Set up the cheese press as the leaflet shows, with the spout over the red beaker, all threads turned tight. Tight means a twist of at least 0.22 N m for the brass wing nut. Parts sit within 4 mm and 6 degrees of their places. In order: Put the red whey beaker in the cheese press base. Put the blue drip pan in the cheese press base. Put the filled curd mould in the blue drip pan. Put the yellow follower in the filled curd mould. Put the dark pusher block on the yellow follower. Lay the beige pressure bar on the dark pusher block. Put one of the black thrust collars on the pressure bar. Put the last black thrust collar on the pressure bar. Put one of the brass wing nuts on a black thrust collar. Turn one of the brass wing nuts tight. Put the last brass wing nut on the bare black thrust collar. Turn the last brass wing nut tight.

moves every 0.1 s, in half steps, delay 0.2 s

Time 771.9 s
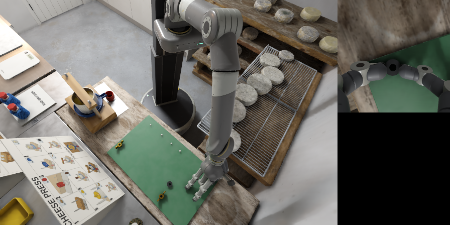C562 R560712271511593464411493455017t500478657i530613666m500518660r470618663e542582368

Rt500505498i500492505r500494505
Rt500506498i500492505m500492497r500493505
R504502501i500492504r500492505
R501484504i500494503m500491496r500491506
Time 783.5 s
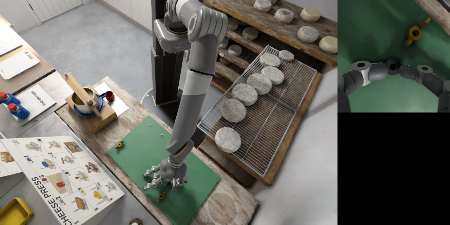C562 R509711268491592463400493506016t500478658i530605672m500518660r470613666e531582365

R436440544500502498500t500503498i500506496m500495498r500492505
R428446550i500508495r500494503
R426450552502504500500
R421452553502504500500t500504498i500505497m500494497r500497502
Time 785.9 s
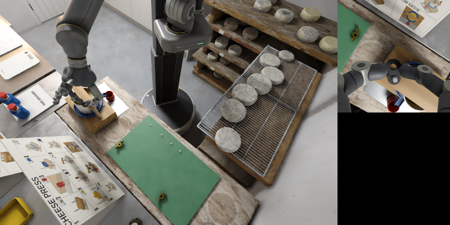C562 R415654342487592464402494521016t500478658i530605672m500518660r470605671e485532417

R436492580502504500500
R434494580500504500500
R434496582500504500500
R435498584500504500500
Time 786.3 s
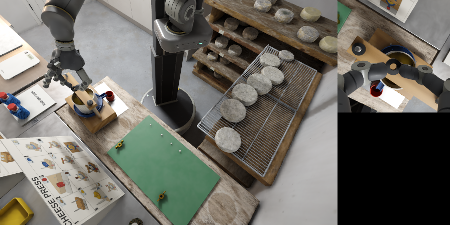C562 R400652359485592465403494524016t500478658i530605672m500518660r470605672e480531425

R440502579500504500500i500500499
R441508573
R453514559502502500500
R469520540
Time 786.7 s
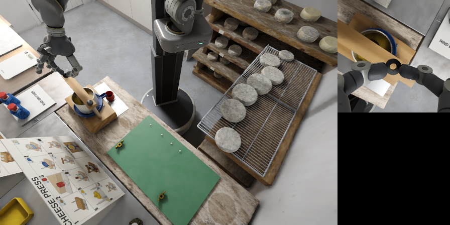C562 R384652379485592465404494526016t500478658i530604671m500518660r470605672e472533431

R486516519
hold
hold
hold
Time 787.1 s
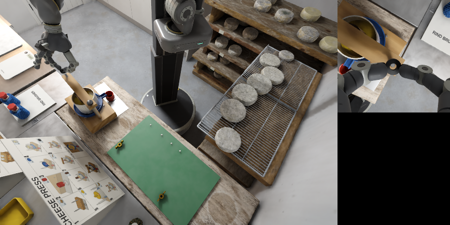C562 R380655385485593466404494527016t500478658i530604671m500518660r470605672e468534432

R500500500
hold
R500504500
R500508500
R500510500
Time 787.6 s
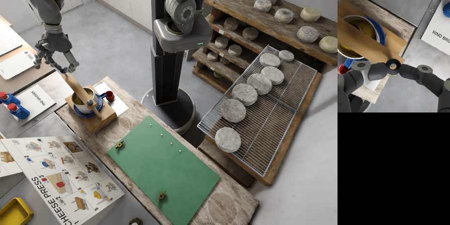C562 R380656385484593466404494527016t500478658i530604671m500518660r470605672e468535432

R500510500
R500510500
R500510500
R500510500
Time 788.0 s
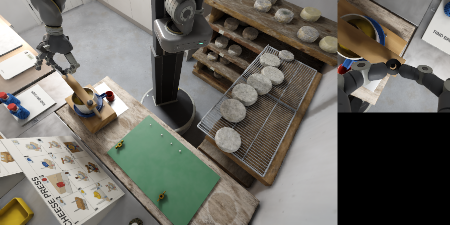C562 R380658385484593466404494527016t500478658i530604671m500518660r470605672e467535432

R500512500
R500512500
R500510502
R500510502
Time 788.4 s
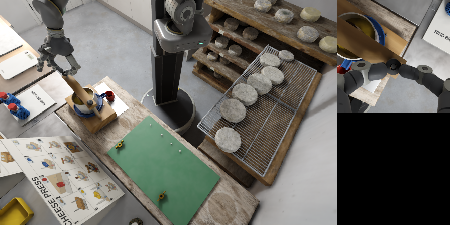C562 R380660385484593466404494527016t500478658i530604671m500518660r470605672e466536432

R500512500
R500512500
R500510500m500497499
Rt500501500m500499500
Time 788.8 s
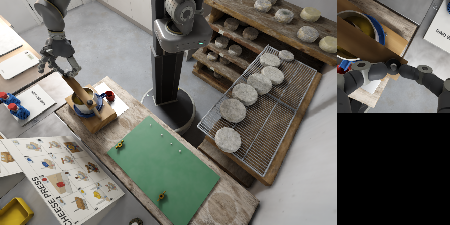C562 R380663385484593466404494527016t500478658i530604671m500518660r470605672e465537431

R502502500t500499500m500501500
Rt500497500m500503500
Rt500496500m500504500
R500502500t500495500i500501499m500506500r500501499
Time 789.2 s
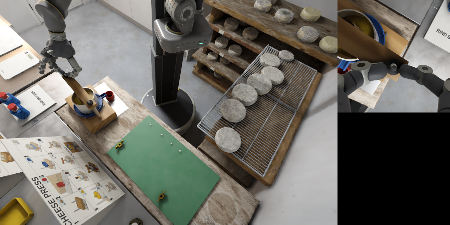C562 R380664385484593466404494527017t500478658i530604671m500519660r470605672e464537431

Rt500496500i500510494m500505500r500510493
Ri500515490r500515490
Rt500498500i500515490r500514490
Rr500510492
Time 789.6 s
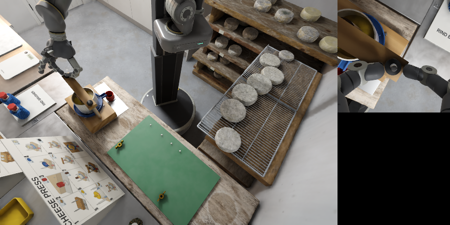C562 R380664385484593466404494527028t500474658i530610668m500525660r470610668e464537431

R500496500i500506495
R502482502r500505496
R506468499t500498500m500502499r500505496
R516464483
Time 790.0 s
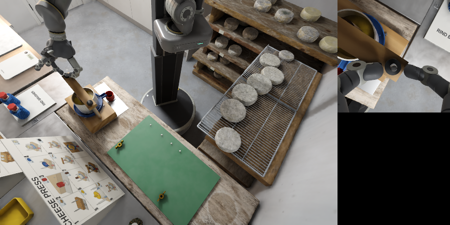C562 R380663385484593466404494527030t500472658i530623658m500525661r470621660e465537431

R524470462500498500500i500501499m500501500
R534478436
R542486417498496500500r500502498
R546490410
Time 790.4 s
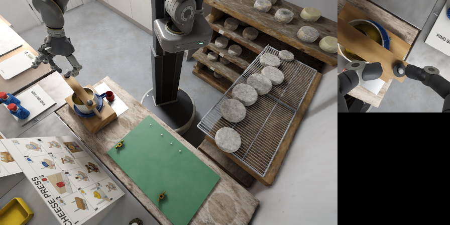C562 R384656379484592465404494527033t500471657i530624657m500527660r470623658e469534431

R546492410498496500500
R548496408498494500500
R550502410
R552510411498496502500e513508470
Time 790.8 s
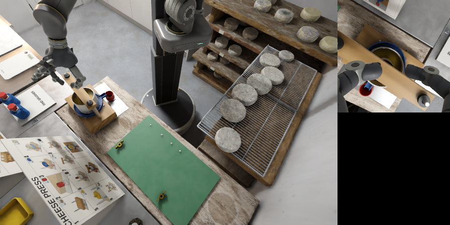C562 R394654360486592464403494524033t500471657i530625657m500527660r470623659e474534424

R553518415498494502500e509510469
R556526420498494500500e507514465
R557532422498496500500e508516461
R559542425498496502500
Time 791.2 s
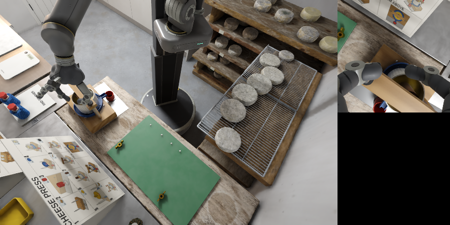C562 R407658338487592462402494520033t500471657i530625657m500527660r470623659e478536415

R560546431498494502500
R562552440498494500500
R563556446498496500500
R565564454498496502500
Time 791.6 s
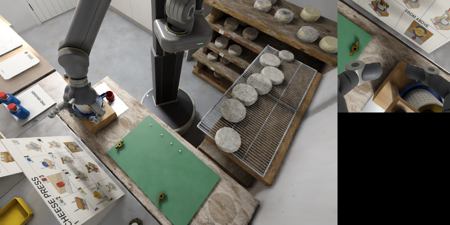C562 R420668323488591461401494516033t500471657i530625657m500527660r470623659e479541405

R566570467498496502500
R565574485498496500500
R564576499498496500500
R554578507498496500500
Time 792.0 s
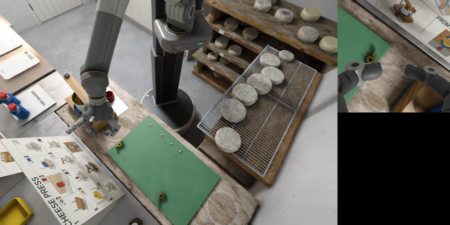C562 R435684315489591460401494513033t500471657i530625657m500527660r470623659e479547398

R543574509
R527558506498498500500
R512540501
R504520501
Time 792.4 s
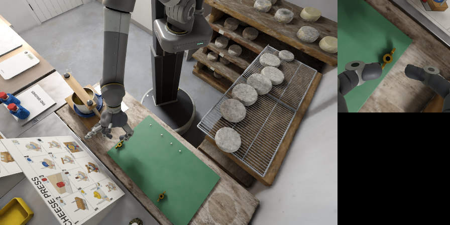C562 R444699316490591459401494511033t500471657i530625657m500527660r470623659e472554395

hold
hold
hold
R501512496
R500526492500502500500
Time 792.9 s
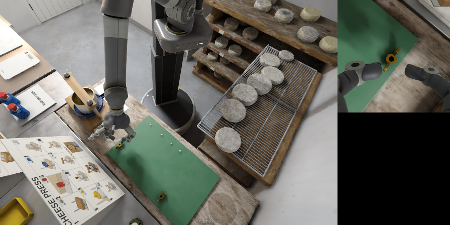C562 R445702316490590458401494511033t500471657i530625657m500527660r470623659e470556395

R500534490
R500534492500502500500
R499530494
R499524494t500504500m500496500r500502498
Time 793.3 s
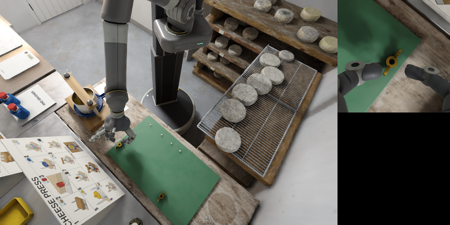C562 R445707315490591459401494512033t500471657i530625657m500527660r470623659e469559392

R499514496t500512500m500488500
R500506500m500488500
Rt500510500m500495500
Rt500496500m500499499
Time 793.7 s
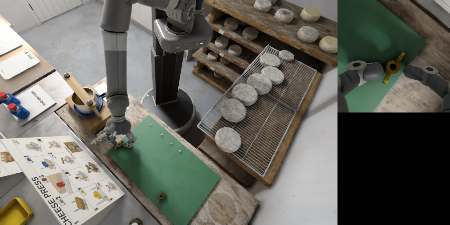C562 R445712314490591459401495512025t500474658i530625657m500523660r470622659e467564390

Rt500497499i500498502m500495497r500502498
Rt500499497i500494505m500490494r500498502
R500496500t500504497i500493506m500490495r500494505
R500480500i500492506m500493497r500492506
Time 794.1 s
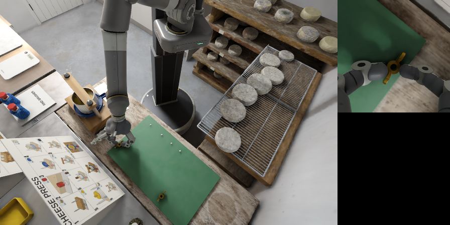C562 R444712314490591459401494512017t500478658i530624657m500518660r470622660e466564390

R498458500t500507497i500492506m500492497r500492506
R492432498i500492506m500491497r500494504
R486416497500498500500i500492505r500498501
R476406499500496500500t500506498i500492505m500490496
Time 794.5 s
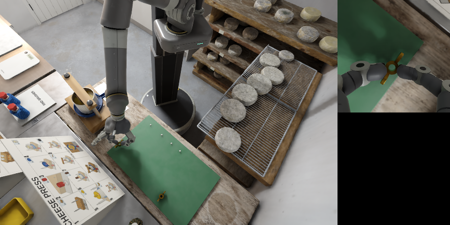C562 R444706314490591459401495512014t500478657i530614665m500515659r470609669e471558392

R467406503500494500500i500492505m500489495r500503498
R461408512t500507497i500492505
R457412521500496500500i500492504r500504497
R456416534500494500500i500493503
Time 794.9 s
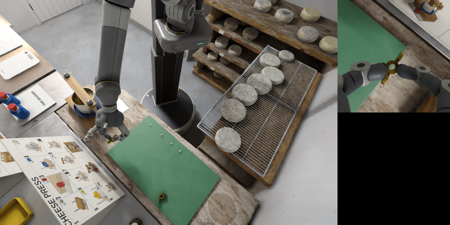C562 R439688314491590458401494510013t500478657i530606671m500515660r470604673e477549397

R455422548502494500500t500507497i500495502
R459430559502494500500
R462436565500496500500
R462444574500496498500
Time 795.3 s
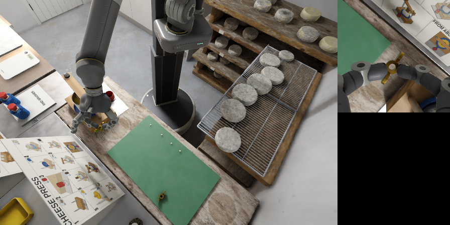C562 R430669321492590458400494506013t500478657i530597675m500515660r470602674e480539407

R463450578500496498500
R468460573500496500500
R475472560502496500500
R483494541
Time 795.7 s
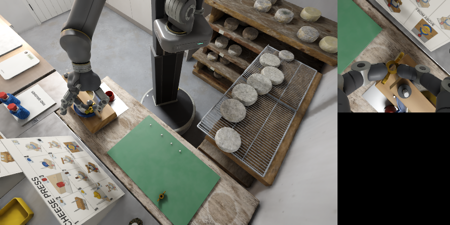C562 R421657337494590457400494503013t500479657i530596675m500515660r470602674e481532421

R489510522
R494512509
hold
hold
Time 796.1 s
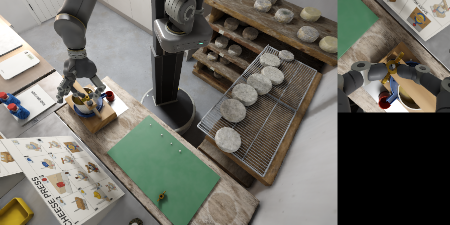C562 R417655347494590458400494501013t500479657i530596675m500515660r470602674e480530426

hold
R498500500
R496502501502500500500
R496506501506500501500
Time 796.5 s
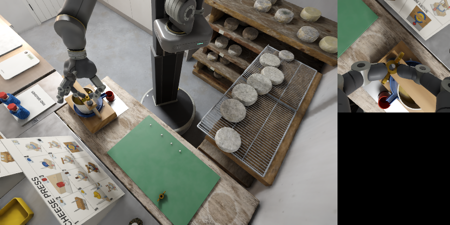C562 R417655347494591458400494501013t500479657i530596675m500515660r470602674e480530426

R496508499
R498510500
R500512500
R502512500
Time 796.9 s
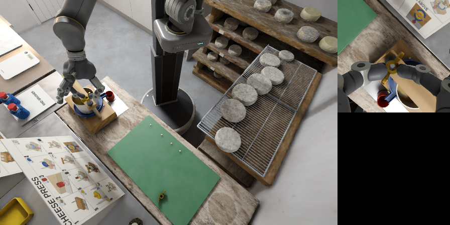C562 R416656347494592460400494501013t500479657i530596675m500515660r470602674e480531424

R502512500
R500510502
R500510502
R500508500
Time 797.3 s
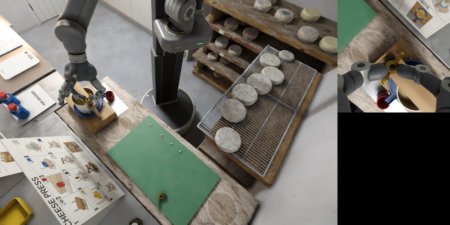C562 R416659347494592460400493501013t500479657i530596676m500515660r470602674e478532423

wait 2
Rt500503499m500494497r500503498
R500500500t500500501m500499500r500501500
R500496500t500498500m500501500
R500490498500498500500t500497500m500503500r500501499
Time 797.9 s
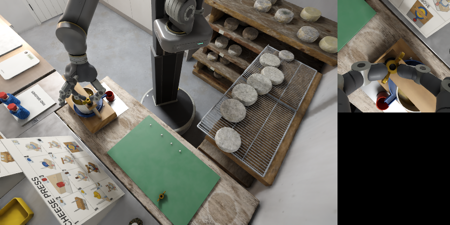C562 R416660347494592460400494501013t500479657i530596676m500515661r470601675e478532423

R500476490500486500500t500496500m500504500
R501466486498472500500t500492500i500508496m500510500r500507496e487500514
R497468497498466500500t500486502i500516491m500516499r500515490e481502521
R487474514500466500500t500484509i500517490m500522511r500517488
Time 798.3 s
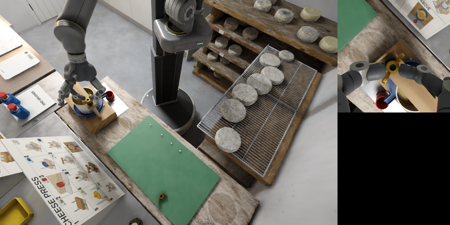C562 R416656346497592460400493494020t500475658i530596675m500519661r470602674e477532424

R469484520500466498500t500485512i500516490m500515510r500513490
R455494517500466498500i500512491m500510508r500508493
R450504506498466498500i500510492r500505495
R455510490498466498500m500501501r500505496
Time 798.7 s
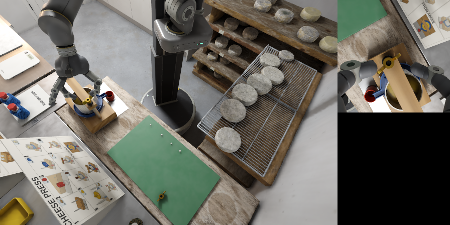C562 R412651348507591460405494468059t500458667i530617664m500541670r470619662e470535427

R470526487500468500500t500500501
R496534489500468500500t500500499
R526520491498468502500t500502498i500501499r500504496
R545502489498466502500t500502498
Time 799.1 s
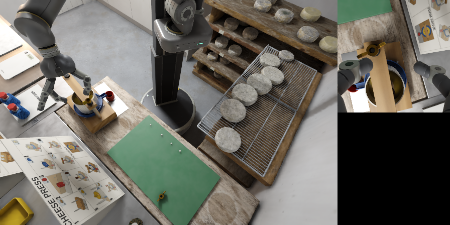C562 R404654347518591463415495447065t500454671i530624658m500543672r470621661e461542425

R552496474500466500500t500501499r500504497
R548500455500468498500r500505496
R529502441500468498500r500503497
R507500438500466500500
